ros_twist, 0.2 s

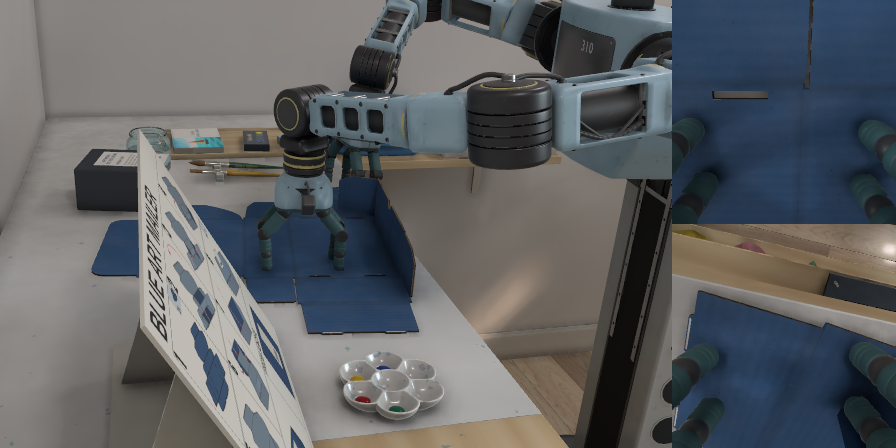R 434 -180 27, 14 1 -99, -35 94 -4, 75, tips 19 -45 131, 19 46 131, -19 46 131, -19 -46 131. L 539 98 16, 0 0 -100, 100 0 0, 88, tips 18 51 131, 19 -54 131, -19 -50 131, -19 51 131. Base. Camera 623 1107 486, -12 -92 -38, -99 11 5

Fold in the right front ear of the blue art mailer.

right_twist: {linear: {x: 0.044, y: 0.105, z: 0.000}, angular: {x: 0.00, y: 0.00, z: 0.00}}
right_gripper: {position: 0.075}
right_thumb: {thumb_x: 0.000, thumb_y: 0.000, thumb_z: 0.000}
right_index: {index_x: 0.000, index_y: 0.000, index_z: 0.000}
right_middle: {middle_x: 0.000, middle_y: 0.000, middle_z: 0.000}
right_ring: {ring_x: 0.000, ring_y: 0.000, ring_z: 0.000}
left_twist: {linear: {x: 0.000, y: 0.000, z: 0.000}, angular: {x: 0.00, y: 0.00, z: 0.00}}
left_gripper: {position: 0.089}
left_thumb: {thumb_x: 0.000, thumb_y: 0.000, thumb_z: 0.000}
left_index: {index_x: 0.000, index_y: 0.005, index_z: 0.007}
left_middle: {middle_x: 0.000, middle_y: 0.000, middle_z: 0.000}
left_ring: {ring_x: 0.000, ring_y: 0.000, ring_z: 0.000}
cmd_vel: {linear: {x: 0.000, y: 0.000}, angular: {z: 0.00}}
